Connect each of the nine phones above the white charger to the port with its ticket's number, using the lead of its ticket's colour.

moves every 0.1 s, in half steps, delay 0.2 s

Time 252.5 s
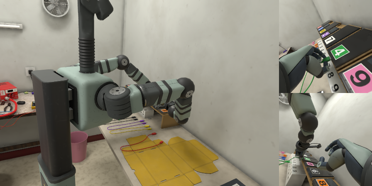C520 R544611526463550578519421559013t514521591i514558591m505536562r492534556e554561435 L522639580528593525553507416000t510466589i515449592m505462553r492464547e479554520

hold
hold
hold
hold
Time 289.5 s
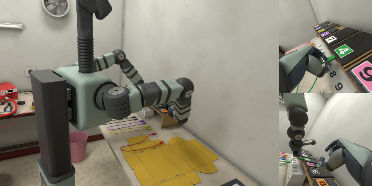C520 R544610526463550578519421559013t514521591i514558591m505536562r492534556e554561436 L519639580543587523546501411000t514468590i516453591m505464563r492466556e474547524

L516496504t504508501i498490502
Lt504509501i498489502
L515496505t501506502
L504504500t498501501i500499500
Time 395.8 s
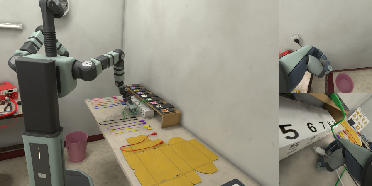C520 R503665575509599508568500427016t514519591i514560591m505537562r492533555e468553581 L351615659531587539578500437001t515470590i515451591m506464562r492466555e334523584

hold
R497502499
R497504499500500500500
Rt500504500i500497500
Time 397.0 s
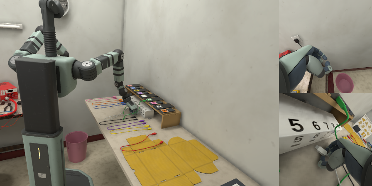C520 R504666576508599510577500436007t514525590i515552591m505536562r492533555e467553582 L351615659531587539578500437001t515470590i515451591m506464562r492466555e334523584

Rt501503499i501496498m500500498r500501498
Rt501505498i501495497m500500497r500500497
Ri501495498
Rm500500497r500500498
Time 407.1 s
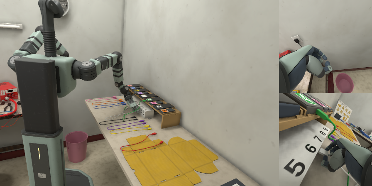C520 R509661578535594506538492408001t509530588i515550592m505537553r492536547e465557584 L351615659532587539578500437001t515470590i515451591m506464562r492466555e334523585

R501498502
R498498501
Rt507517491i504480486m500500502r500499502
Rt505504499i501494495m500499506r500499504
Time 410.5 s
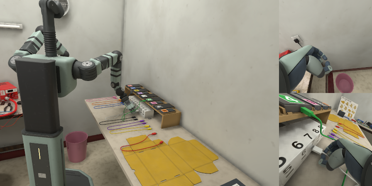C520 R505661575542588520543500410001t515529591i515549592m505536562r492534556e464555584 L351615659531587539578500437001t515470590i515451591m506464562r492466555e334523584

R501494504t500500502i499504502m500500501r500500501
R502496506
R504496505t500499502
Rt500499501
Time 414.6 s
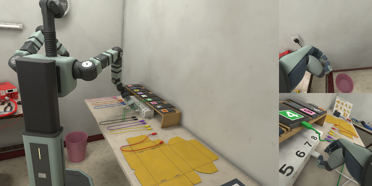C520 R505653577543589517536500407011t520521591i515554592m505536562r492534556e465547581 L351615659531587539578500437001t515470590i515451591m506464562r492466555e334523584

R484484510494466508500t497489501i499511500
R481488511494466508500t499489504i499511504
R481490513494466506500t499488507i499511507
R481492513494466506500t500488510i500511510
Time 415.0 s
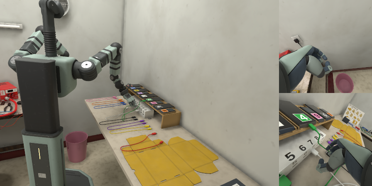C520 R502648578531592523559500419024t513514591i513565592m505536562r492534556e463540579 L351615659531587539578500437001t515470590i515451591m506464562r492466555e334523584

R481494513494466506500t501490510i500507510
R482494515492466507500t501495506
R480494515492468507500t501499503i500501503
R480494515491468505500t499500501
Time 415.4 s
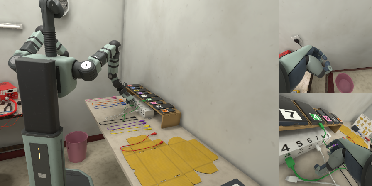C520 R498647581522594525576500435044t512501600i512579601m505536562r492534556e461537579 L351615659531587539578500437001t515470590i515451591m506464562r492466555e334523584

R480496515491466505500i500501500
R480496515493466505500
R482494515492466503500
R483496517491466503500
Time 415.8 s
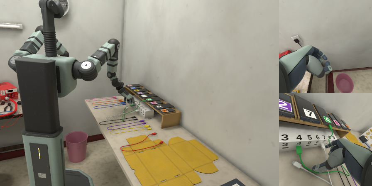C520 R493646586510597522591500460048t513498605i512581606m505536562r492534556e459534578 L351615659531587539578500437001t515470590i515451591m506464562r492466555e334523584

R483498517490466501500
R481500517490466501500
R481502519490468501500
R484504520492468501500
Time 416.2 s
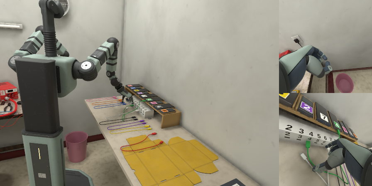C520 R490646589503599517599499485049t512497605i512582605m505536562r492534556e457533578 L351615659531587539578500437001t515470590i515451591m506464562r492466555e334523584

R486506520491466499500
R489508518491466499500
R489510518491466499500
R491512518491466499500
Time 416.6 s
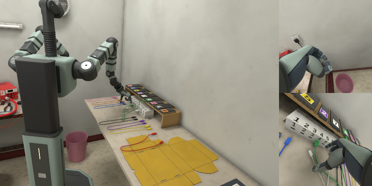C520 R486647594500600509599499510049t512497605i512582605m505536562r492534556e456533579 L351615659531587539578500437001t515470590i515451591m506464562r492466555e334523584

R492512520490468497500
R491514518493478498500
R491514518497488499500
R495508510
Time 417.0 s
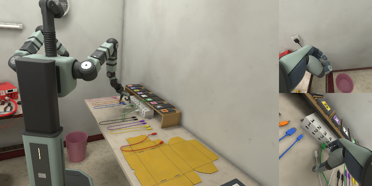C520 R484650598500600502594499535049t512497605i512582605m505536562r492534556e456534580 L351615659531587539578500437001t515470590i515451591m506464562r492466555e334523584

R497500503500498500500
hold
hold
hold
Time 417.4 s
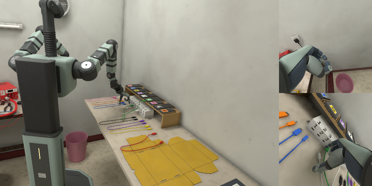C520 R483652601500600500591500541049t512497605i512582605m505536562r492534556e455536581 L351615659531587539578500437001t515470590i515451591m506464562r492466555e334523584

hold
R499510498
R501524497
R501534496
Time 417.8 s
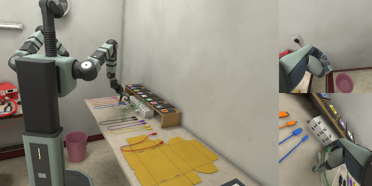C520 R483652601500600500591500541049t512497605i512582605m505536562r492534556e456536581 L351615659531587539578500437001t515470590i515451591m506464562r492466555e334523584

R499536496
R499528496
R499518496
R494508489
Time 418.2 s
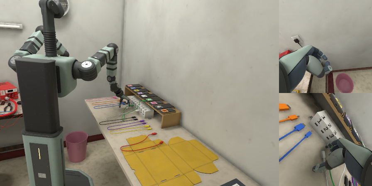C520 R484660600500600500591500541049t512497605i512582605m505536562r492534556e456543584 L351615659531587539578500437001t515470590i515451591m506464562r492466555e334523584

R490502482
R486498484
R483498487
R478498493
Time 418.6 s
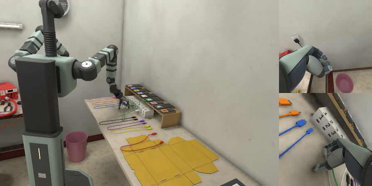C520 R483662598500600500591500541049t512497605i512582605m505536562r492534556e456546585 L351615659531587539578500437001t515470590i515451591m506464562r492466555e334523584

R474498498
R473498501
R475498500
R485494499502498499500
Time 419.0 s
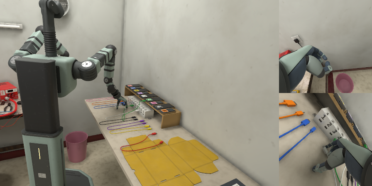C520 R478662597500600500591500541049t512497605i512582605m505536562r492534556e453546587 L351615659531587539578500437001t515470590i515451591m506464562r492466555e334523584

R496492499502496499500t500501499i500499499
R500488500503494501500t500504495i500495495
R502486499503492501500t500508490i500492491
R506484498503490501500t500510487i500491487
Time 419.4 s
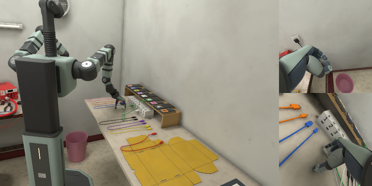C520 R475661598500600501590499543047t512498604i512580605m505536562r492534556e450546587 L351615659531587539578500437001t515470590i515451591m506464562r492466555e334523584

R506484498503488501500t501511490i501491490
R510488499503488503500t501510495i501491495
R516492497503488503500t501510498i501490499
R518496498505488502500t501505499
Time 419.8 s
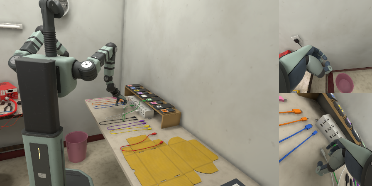C520 R477658598499600503587500550029t513511592i513568592m505536562r492534556e454542585 L351615659531587539578500437001t515470590i515451591m506464562r492466555e334523584

R520500495505488502500i500495500
R520500495503488503500i500496500
R518500498503488503500
R516502497505488502500t500502500i500498500
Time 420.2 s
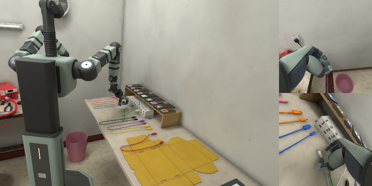C520 R481657597496600506582500558018t514517590i514559592m505536562r492534556e462540580 L351615659531587539578500437001t515470590i515451591m506464562r492466555e334523584

R516502497505488502500t500504500
R514502497503490501500t500501500i500499499
R512502498503492501500t500504499i501495498m500500499r500500499
R506504498503492501500t500501500i500500499m500501500r499500500
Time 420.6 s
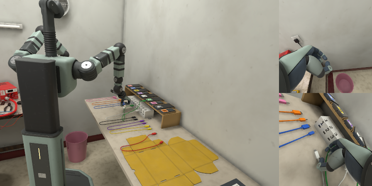C520 R485658597494600508576499565014t514520590i514557592m505536562r492534556e470540574 L351615659531587539578500437001t515470590i515451591m506464562r492466555e334523584

R501506497503494501500t500501500i500499500m500501500r500501500
R499506498501496502500t500501500i499502501m500500501r500500501
R499504498501496502500t500501500i500501501
hold
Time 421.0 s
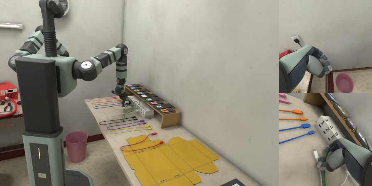C520 R487659597493599509573499568012t514521590i514556591m505537562r491534555e474542572 L351615659531587539578500437001t515470590i515451591m506464562r492466555e334523584

hold
hold
R493500498500514500500
R489504498500526500500
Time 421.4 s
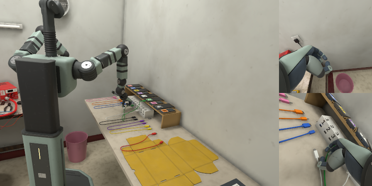C520 R487660597492599509572500570011t514522590i515556592m505537563r492534556e475543572 L351615659531587539578500437001t515470590i515451591m506464562r492466555e334523584

R487506498499530498500
R487506498499532498500
R489506498500532500500
R491508499500530500500
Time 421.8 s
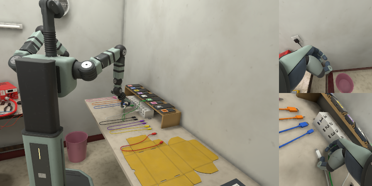C520 R485661597494599510583500555011t514522590i515556592m505537563r492534556e471544576 L351615659531587539578500437001t515470590i515451591m506464562r492466555e334523584

R495512498499520498500m500500499
R497514497
R497512497
R497510497
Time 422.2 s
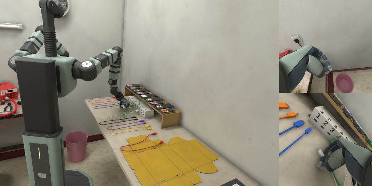C520 R483663597496599511592500540011t514522590i515557592m505537563r492534556e465548581 L351615659531587539578500437001t515470590i515451591m506464562r492466555e334523584

R499508498
R499508498i499500500
hold
Rm500499500
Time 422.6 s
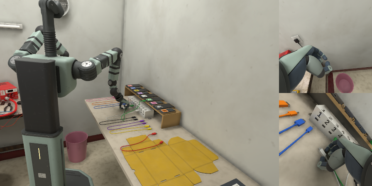C520 R483665598496599511592499539011t514522590i515556592m505537562r492534556e465550582 L351615659531587539578500437001t515470590i515451591m506464562r492466555e334523584

hold
Rt500503500i500496500
Rt501505500i501495500
Ri501495500
Ri500495500
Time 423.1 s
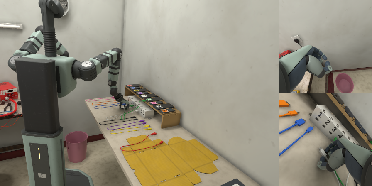C520 R483665598497599511592498540010t514524590i514555592m505536563r492534556e464550583 L351615659531587539578500437001t515470590i515451591m506464562r492466555e334523584

Ri500495500
Rt500501500i501495500
Rt499498500i500498499r500500499
Rt500502499i501496498m500500498r500500498
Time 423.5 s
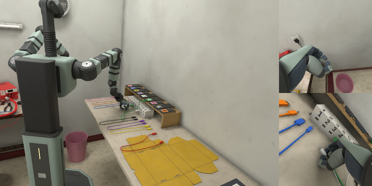C520 R483666598497599511592499539004t515527590i515551592m505536563r492534556e465551583 L351615659531587539578500437001t515470590i515451591m506464562r492466555e334523584

R497502497501500502500t501505498i501494497m500500497r500500497
Rt501505498
R499502496m500500497r500500498
Rm500500497r500500498
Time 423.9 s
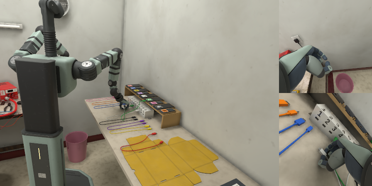C520 R483666597496599511592499539002t515527590i516548591m505536561r492534554e465551582 L351615659531587539578500437001t515470590i515451591m506464562r492466555e334523584

Rr500500498
Rt500505498m500500497r500500498
hold
Rm500500497r500500498
hold
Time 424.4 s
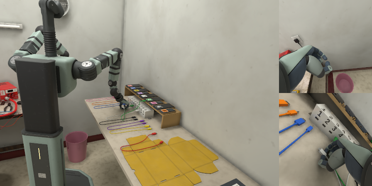C520 R483666597496599512592499539002t515527590i516548591m505537557r492534551e465551582 L351615659531587539578500437001t515470590i515451591m506464562r492466555e334523584

hold
R494488502t501508497i501492496m500501499r500501499
R491474505500502500500t502512494i502488493
R488462508500508500500t502511495i502489494m500501499r500501499
R488454508498516501500t501507497i501493496r500501499
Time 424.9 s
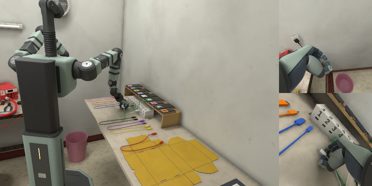C520 R483666597496599511592499539002t514527590i516548591m505537554r492534549e465550582 L351615659531587539578500437001t515470590i515451591m506464562r492466555e334523584

R491456505498526501500t501506498i501494497m500500499e482468496
R496464501497534499500r500501499e483478500
R502468499497538499500e481480500
R504468499498538501500
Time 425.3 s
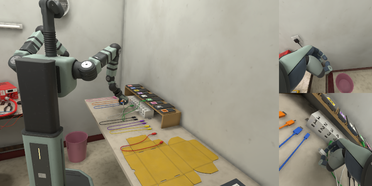C520 R481656599497599511596500528003t514527590i515548592m505538553r492535548e461542581 L351615659531587539578500437001t515470590i515451591m506464562r492466555e334523584

R504468499498538501500
R505468496498538501500
R505468496498536501500
R506468498498536501500
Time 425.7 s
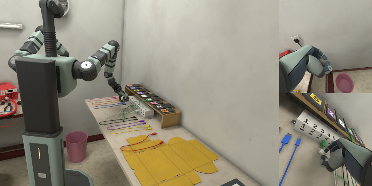C520 R482651599499599510600501503003t514527590i515548592m505538553r492536547e458537580 L351615659531587539578500437001t515470590i515451591m506464562r492466555e334523584

R508470497498536501500
R509470497498538501500
R514472493496538501500
R517476494498536501500
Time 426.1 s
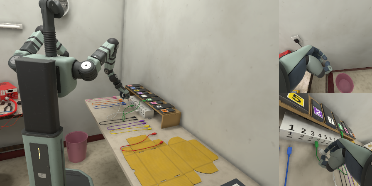C520 R484643599501600509596502471003t514527590i515548592m505538553r492536547e457533578 L351615659531587539578500437001t515470590i515451591m506464562r492466555e334523584

R523482492498536501500
R526488491498538501500
R529494492499538503500
R528498495499536503500
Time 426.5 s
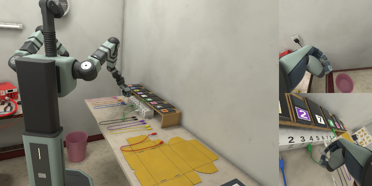C520 R488638598502600507583502445003t514527590i515548592m505538553r492536547e459532577 L351615659531587539578500437001t515470590i515451591m506464562r492466555e334523584

R529500492498536501500
R529502492498536501500
R535504490501526502500
R540504488501514502500
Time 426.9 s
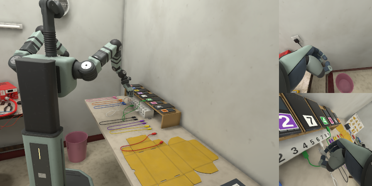C520 R495638597502600505564502424003t514527590i515548592m505538553r492536547e463536577 L351615659531587539578500437001t515470590i515451591m506464562r492466555e334523584

R537502489500506500500
R525500493
R511500496
R501498497
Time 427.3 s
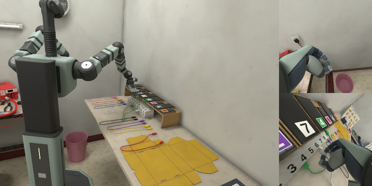C520 R503639595501600504553503415003t514527590i515548592m505538553r492536547e467540576 L351615659531587539578500437001t515470590i515451591m506464562r492466555e334523584

hold
hold
R510498505494504500500t501508497i501493497
R521496512487510498500t502510495i502491495
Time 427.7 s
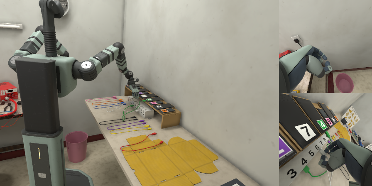C520 R505639595502600504553503416003t514527590i515548592m505538553r492536547e467540576 L351615659531587539578500437001t515470590i515451591m506464562r492466555e334523584

R520496514489508500500i502490494
R515496512t501511495i502489494
R508496504499500498500
R501498496499500498500
